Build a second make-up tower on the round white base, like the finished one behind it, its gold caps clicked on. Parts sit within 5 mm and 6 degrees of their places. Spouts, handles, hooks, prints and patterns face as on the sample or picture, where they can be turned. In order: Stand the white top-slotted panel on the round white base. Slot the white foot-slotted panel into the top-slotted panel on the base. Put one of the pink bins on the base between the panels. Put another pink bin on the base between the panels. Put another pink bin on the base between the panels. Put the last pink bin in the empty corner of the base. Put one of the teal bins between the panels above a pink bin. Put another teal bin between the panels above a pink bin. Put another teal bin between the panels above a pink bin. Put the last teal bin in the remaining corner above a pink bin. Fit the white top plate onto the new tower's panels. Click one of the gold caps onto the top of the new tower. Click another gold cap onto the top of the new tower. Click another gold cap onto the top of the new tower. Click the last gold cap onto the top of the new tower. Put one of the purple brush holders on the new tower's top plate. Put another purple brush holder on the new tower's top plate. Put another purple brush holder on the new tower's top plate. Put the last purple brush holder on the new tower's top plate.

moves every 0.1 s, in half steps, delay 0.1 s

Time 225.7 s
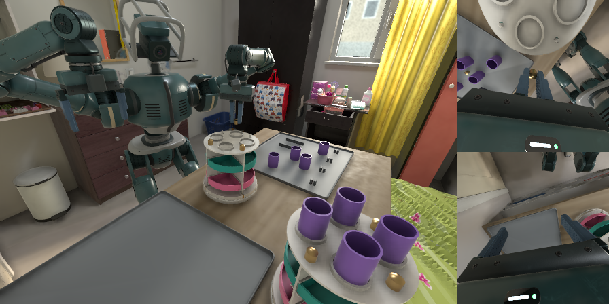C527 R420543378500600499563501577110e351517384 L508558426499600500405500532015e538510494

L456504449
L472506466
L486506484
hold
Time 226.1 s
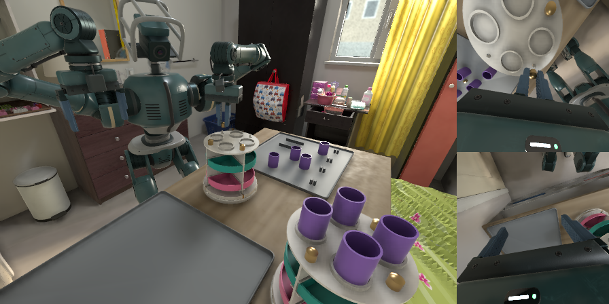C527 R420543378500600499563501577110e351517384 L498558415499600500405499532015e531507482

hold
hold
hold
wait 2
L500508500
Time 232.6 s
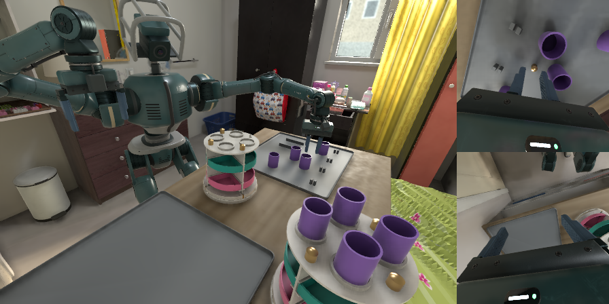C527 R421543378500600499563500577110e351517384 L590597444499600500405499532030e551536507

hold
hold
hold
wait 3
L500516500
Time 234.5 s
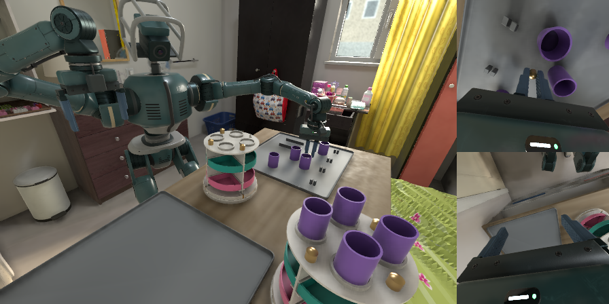C527 R420543378500600499563501577110e351517384 L589600445500600500405500532015e551537509

L467412477e491458487
L452416467
L439428462
L429440455
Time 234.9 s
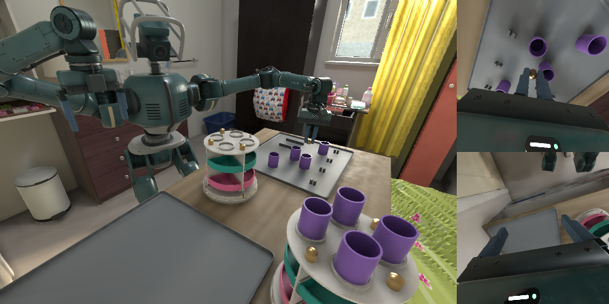C527 R420543378500600499563501577110e351517384 L583582440500600500405500532015e549530507

L422448451
L420458450
L417464448
L417466448
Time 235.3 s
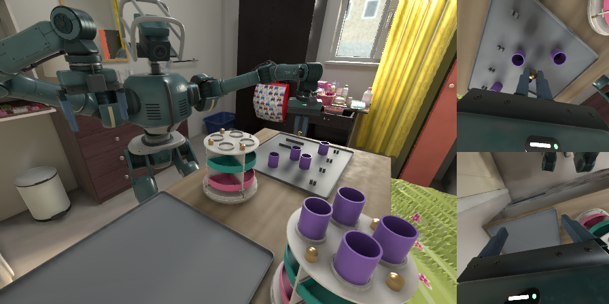C527 R420543378500600499563501577110e351517384 L567570430500600500405500532015e547524502

L415466447e478470460
L414468449
L414470449
L414470449
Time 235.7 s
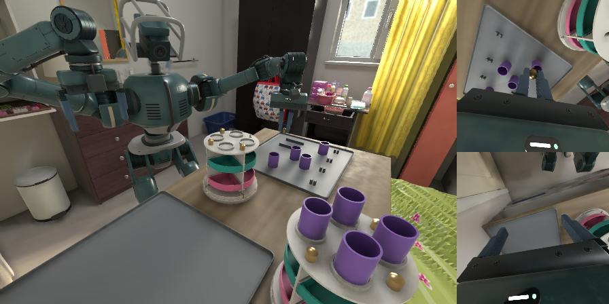C527 R420543378500600499563501577110e351517384 L549563418499600500405500532015e543518493

L416472450
L417482460
L418494472
L437502484
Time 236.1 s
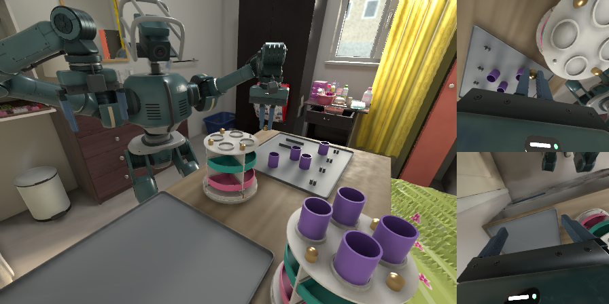C527 R420543378500600499563501577110e351517384 L531558408499600500405499532015e536514482

L457506494e489490491
L479504499
hold
hold
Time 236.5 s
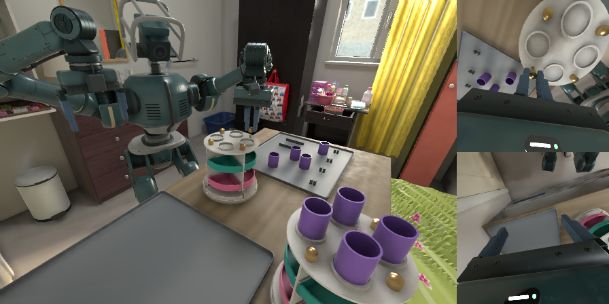C527 R420543378500600499563501577110e351517384 L520558406499600499405499532015e534512480

hold
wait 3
L500508500
L500514500
L502514501
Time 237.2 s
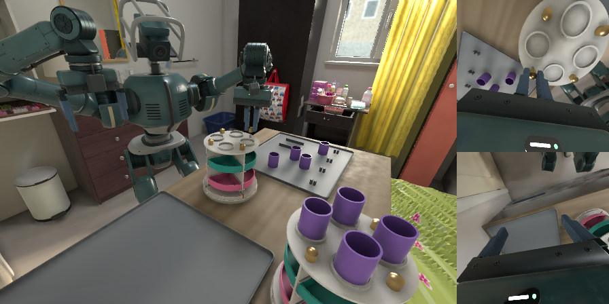C527 R420543378500600499563500577110e351517384 L520559406499600499405499532015e534512480

L502512501
L500514500
L500516500
L500510500
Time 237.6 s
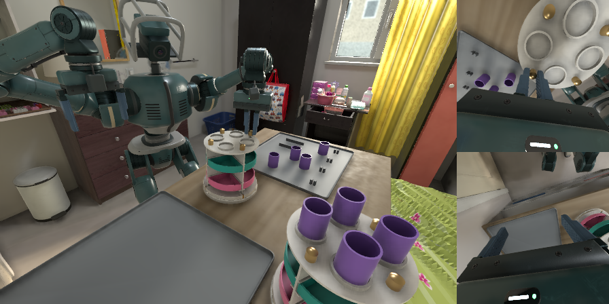C527 R420543378500600499563500577110e351517384 L520562406499600499405499532015e535513480

hold
hold
L500502500500500500510
L500502500500500500507
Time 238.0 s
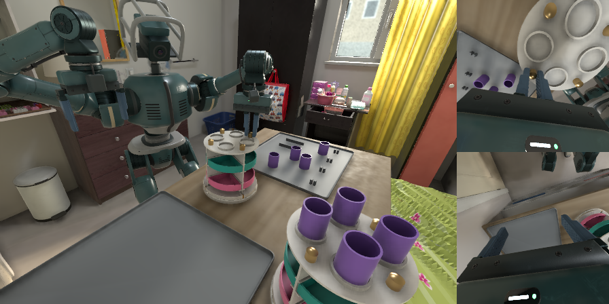C527 R420543378500600499563500577110e351517384 L521563406499600499405499532015e535514480

hold
hold
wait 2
L500490500
L500482500
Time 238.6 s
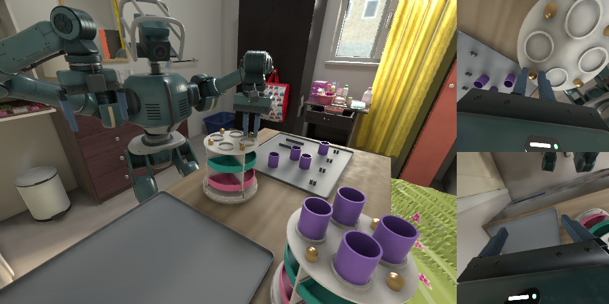C527 R420543378500600499563500577110e351517384 L521563406499600499405499532022e535514480

L498478499
L498482499
L498488499
L500496500500500500478
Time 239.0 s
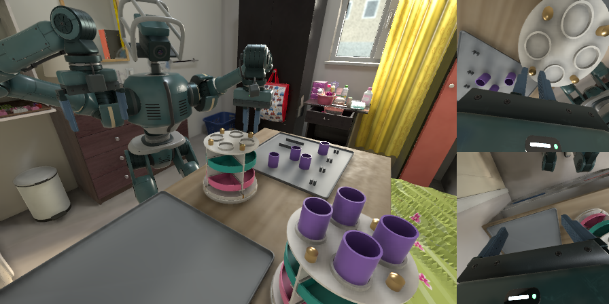C527 R420543378500600499563500577110e351517384 L520559406499600499405499532022e534513480

hold
L500502500
hold
L500502500
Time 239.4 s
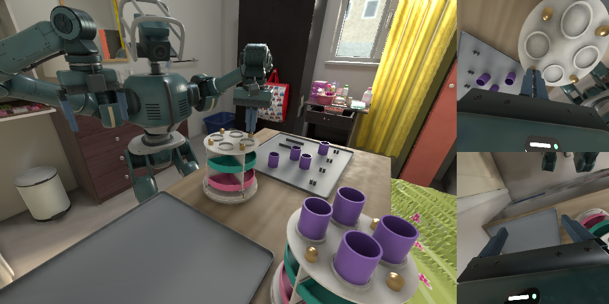C527 R420543378500600499563501577110e351517384 L520559406499600499405499532000e534513480

hold
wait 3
L502510501
L504520500
L504526500
